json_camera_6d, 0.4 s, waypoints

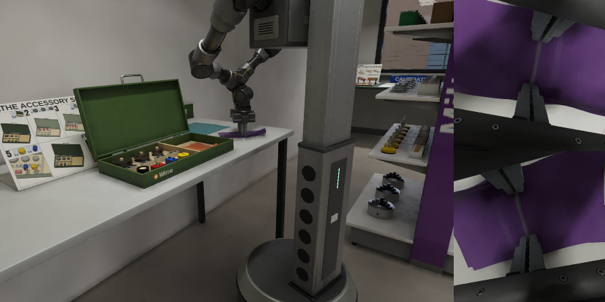R 77 -113 1605, 3 99 16, -100 4 -8, 3. L 87 -87 1520, 1 90 44, 100 -5 7, 2. Base. Camera 391, -2 -95 -30
{"right": {"position": [0.077, -0.113, 1.605], "rotation": [0.082, 0.158, -0.984, -0.996, 0.043, -0.076], "gripper": 0.003}, "left": {"position": [0.087, -0.087, 1.520], "rotation": [-0.088, -0.435, 0.896, 0.996, -0.051, 0.073], "gripper": 0.002}, "base": [0.000, 0.000, 0.000]}

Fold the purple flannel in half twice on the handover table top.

{"right": {"position": [0.077, -0.126, 1.602], "rotation": [0.081, 0.158, -0.984, -0.996, 0.046, -0.075], "gripper": 0.002}, "left": {"position": [0.086, -0.098, 1.516], "rotation": [-0.087, -0.432, 0.898, 0.996, -0.050, 0.073], "gripper": 0.000}, "base": [0.000, 0.000, -0.001]}
